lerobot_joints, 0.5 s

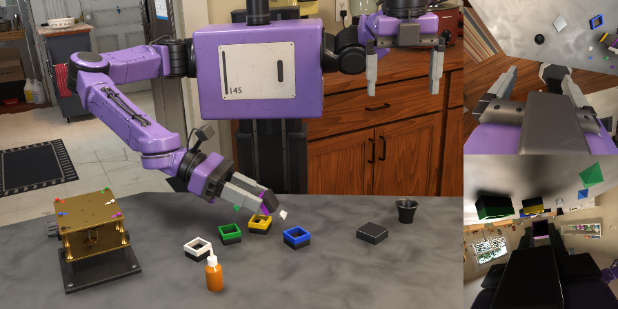R joints 96 30 66 86 1 -29 101, 574 55 63, 15 90 -40, -99 16 0, 33. L joints 155 46 37 92 -15 -112 63, 491 313 246, 0 0 -100, 0 -100 0, 94. Torso joints 688. Camera 1359 187 459, -91 -20 -36, -19 98 -8
{"right_j1.pos": 96.2, "right_j2.pos": 30.4, "right_j3.pos": 66.2, "right_j4.pos": 86.5, "right_j5.pos": 1.0, "right_j6.pos": -29.4, "right_j7.pos": 100.8, "right_grip.pos": 35, "left_j1.pos": 154.8, "left_j2.pos": 46.1, "left_j3.pos": 37.2, "left_j4.pos": 92.5, "left_j5.pos": -14.6, "left_j6.pos": -111.8, "left_j7.pos": 63.3, "left_grip.pos": 100, "t1.pos": 687.9}

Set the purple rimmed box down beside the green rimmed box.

{"right_j1.pos": 110.7, "right_j2.pos": 9.9, "right_j3.pos": 54.1, "right_j4.pos": 62.5, "right_j5.pos": 3.3, "right_j6.pos": -70.9, "right_j7.pos": 120.6, "right_grip.pos": 25, "left_j1.pos": 154.8, "left_j2.pos": 46.2, "left_j3.pos": 37.2, "left_j4.pos": 92.5, "left_j5.pos": -14.6, "left_j6.pos": -111.8, "left_j7.pos": 63.2, "left_grip.pos": 100, "t1.pos": 687.9}
